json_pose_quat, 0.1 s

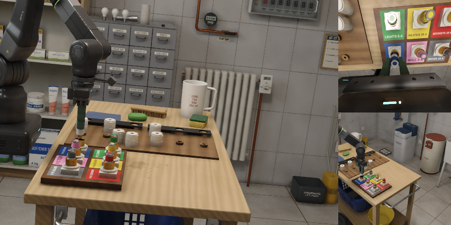R 352 -270 963, 0 0 -100, 0 -100 0, 22. Base. Camera 502 -1957 1447, 7 97 -24, 99 -4 10
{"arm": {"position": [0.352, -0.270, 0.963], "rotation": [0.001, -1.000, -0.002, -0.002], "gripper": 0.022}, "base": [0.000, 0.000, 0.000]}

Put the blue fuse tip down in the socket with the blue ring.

{"arm": {"position": [0.351, -0.271, 0.953], "rotation": [-0.001, -1.000, -0.003, -0.002], "gripper": 0.000}}
